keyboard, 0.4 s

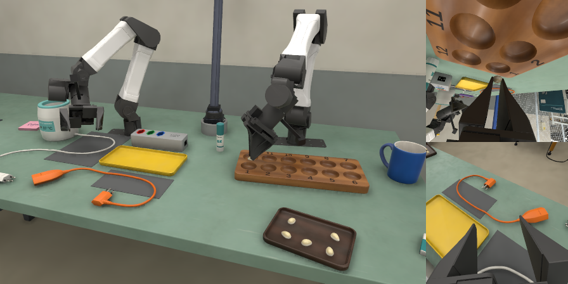R -382 337 848, 28 54 -79, -90 -14 -42, 75. L 114 399 782, -64 77 -6, 8 -1 -100, 14. Camera 457, 0 42 91, 100 1 0

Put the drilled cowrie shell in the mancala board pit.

L> a7 f28 s1 x1
